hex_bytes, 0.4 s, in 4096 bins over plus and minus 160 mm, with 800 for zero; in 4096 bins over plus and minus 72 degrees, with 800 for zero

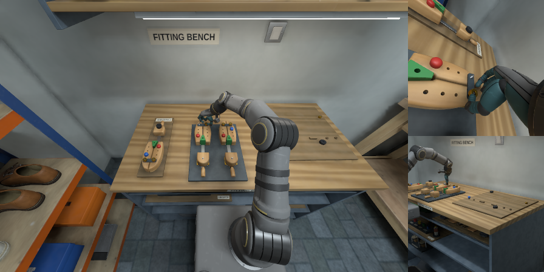R 9 558 568, 1 100 0, -85 1 52, 12, tips 14 22 90, 15 56 92, 6 37 62. Base. Head 0 49. Camera 622, 0 76 65, 100 0 0

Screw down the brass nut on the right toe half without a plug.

8027FF83B80080273FDB0800800800800800800800804811800800800800800
